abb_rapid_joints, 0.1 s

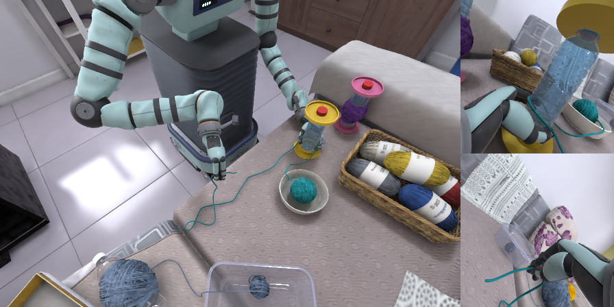R joints 25 54 -45 126 10 -115 132, 480 -306 157, 38 -28 -88, 74 -47 47, 0, tips 12 42 103, 19 39 104, 3 37 105. L joints 19 2 -9 71 -62 22 128, 535 55 35, 36 -90 -26, -93 -37 0, 45, tips 14 -14 104, 18 -73 107, 4 -72 105. Torso joints 83. Camera 734 -471 677, -46 37 -81, 67 74 -4
T_ROB_R: MoveAbsJ [24.9,53.8,-44.5,126.2,10.1,-115.1,132.0], vmax, fine, tool0;
T_ROB_R: g_MoveTo 0.0;
T_ROB_R: Set_thumb [11.7,42.2,102.6];
T_ROB_R: Set_index [19.0,38.6,104.3];
T_ROB_R: Set_middle [2.6,36.6,104.7];
T_ROB_L: MoveAbsJ [18.7,2.5,-9.0,71.0,-62.2,21.8,127.8], vmax, fine, tool0;
T_ROB_L: g_MoveTo 45.4;
T_ROB_L: Set_thumb [13.9,-14.0,104.2];
T_ROB_L: Set_index [17.8,-72.5,107.0];
T_ROB_L: Set_middle [3.9,-71.6,105.4];
Set_torso [83.3];

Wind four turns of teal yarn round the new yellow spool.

T_ROB_R: MoveAbsJ [31.3,48.9,-51.6,127.2,9.5,-112.2,126.2], vmax, fine, tool0;
T_ROB_R: Set_thumb [15.3,57.2,95.2];
T_ROB_R: Set_index [15.5,26.1,97.5];
T_ROB_R: Set_middle [4.5,30.2,101.4];
T_ROB_L: MoveAbsJ [18.6,2.8,-9.4,71.3,-62.2,21.3,128.7], vmax, fine, tool0;
T_ROB_L: g_MoveTo 30.5;
T_ROB_L: Set_thumb [13.9,-32.9,100.2];
T_ROB_L: Set_index [17.6,-68.0,107.2];
T_ROB_L: Set_middle [3.6,-59.3,103.3];
Set_torso [82.2];
